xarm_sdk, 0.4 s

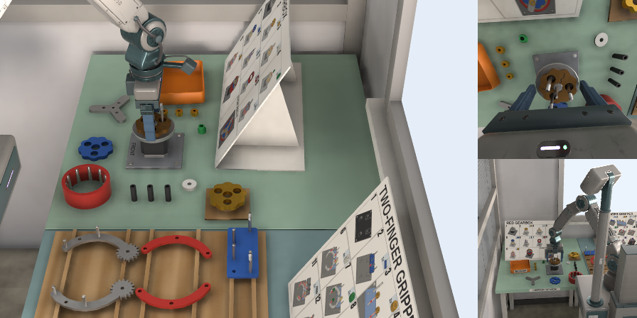R 429 327 81, 1 1 -100, 1 -100 -1, 89. Base. Camera 632 -1023 1104, -1 77 -64, 100 1 0
arm.set_servo_cartesian([429.3, 327.3, 80.7, -179.6, -0.4, 0.6])
arm.set_gripper_position(691)
base.move(0.0, 0.0, 0.0)

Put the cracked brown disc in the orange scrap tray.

arm.set_servo_cartesian([429.0, 326.8, 80.6, -179.6, -0.4, 0.5])
arm.set_gripper_position(499)
base.move(0.0, 0.1, 0.0)
